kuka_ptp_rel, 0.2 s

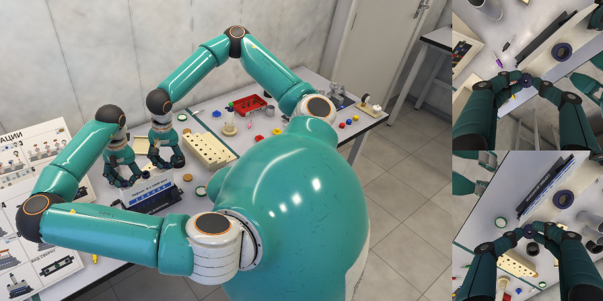R joints 115 44 -95 107 105 -71 57, 401 -35 170, 0 0 -100, 90 43 0, 13, tips 0 -15 145, 12 15 146, -12 17 146. L joints 91 48 -67 102 -89 94 -82, 450 96 170, 0 1 -100, -90 -44 0, 15, tips 0 15 145, 12 -17 146, -12 -16 146. Torso joints 473. Base. Camera -146 509 924, 38 -63 -67, -84 -55 4

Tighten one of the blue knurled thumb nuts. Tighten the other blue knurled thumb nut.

R: PTP_REL {A1 0.61, A2 -0.22, A3 -0.62, A4 0.16, A5 -0.10, A6 0.54, A7 12.27}
R: GRIP(0.0)
L: PTP_REL {A1 -0.02, A2 0.09, A3 0.03, A4 0.47, A5 -0.31, A6 0.14, A7 -11.56}
L: GRIP(0.4)
